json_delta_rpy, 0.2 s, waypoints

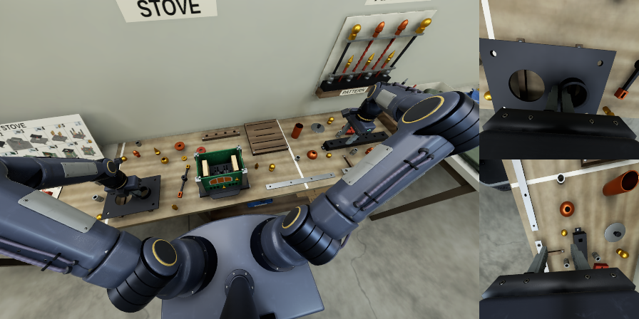R 408 -584 193, 0 0 -100, 100 -8 0, 46. L 379 388 65, 0 -1 -100, 0 -100 1, 5. Base. Camera 41 -13 755, 52 -11 -85, -20 -98 0

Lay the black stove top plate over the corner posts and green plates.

{"right": {"position": {"x": -0.3, "y": -0.5, "z": -0.7}, "rotation": {"roll": 0.0, "pitch": 0.1, "yaw": 0.0}}, "left": {"position": {"x": 1.8, "y": -14.5, "z": 54.4}, "rotation": {"roll": 0.6, "pitch": -0.2, "yaw": -0.1}, "grip": 0.00}, "base": {"forward": -0.2, "left": 0.1, "turn_left": 0.0}}
